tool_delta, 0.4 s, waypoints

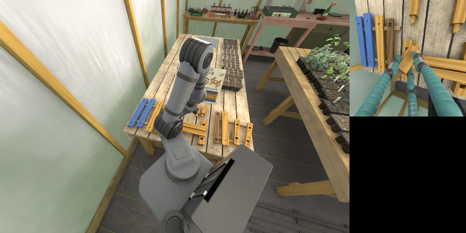R 35 692 524, -29 92 28, 85 11 51, 38. Base. Camera 833, 0 81 59, 100 0 0

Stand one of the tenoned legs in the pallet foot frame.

R470444491525498545492 B500500500
